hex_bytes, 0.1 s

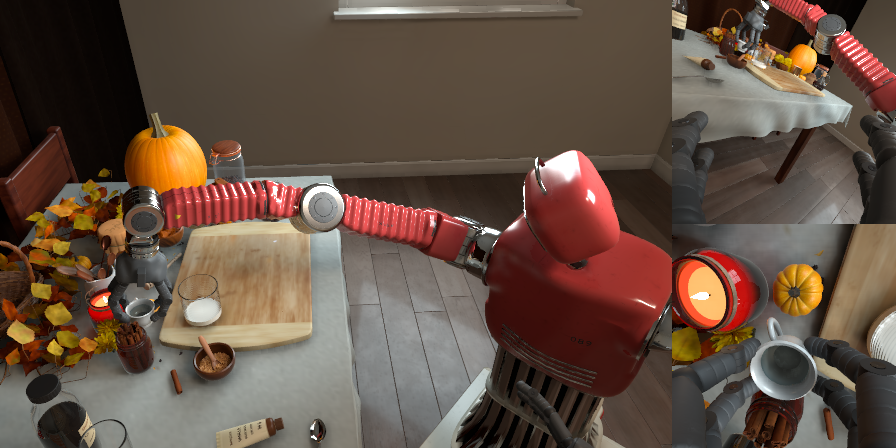R -399 728 743, -21 97 -7, 93 22 28, 36, tips 19 -27 146, 18 25 146, -18 25 146, -18 -27 146. L 265 730 472, -74 7 66, 59 -38 71, 126, tips 18 74 147, 18 -74 147, -18 -74 147, -18 74 147. Camera 805, 0 57 82, 100 0 0

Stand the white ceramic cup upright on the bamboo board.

803830787800800800D598008008008008008008007F280080080E800800800800800800800000800800800800800800800800800800800800
